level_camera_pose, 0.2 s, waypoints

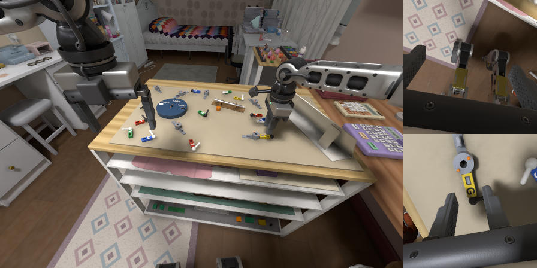R 250 370 416, 1 100 1, 10 -1 100, 33. L -167 209 244, 0 100 0, 100 0 8, 110. Base. Head -4 44. Camera 438, 0 70 72, 100 0 0
R563593354501600501510499600033 L458552311500600500600500508110 B500500500 E500500

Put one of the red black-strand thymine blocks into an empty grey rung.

R563590354501600500510500600033
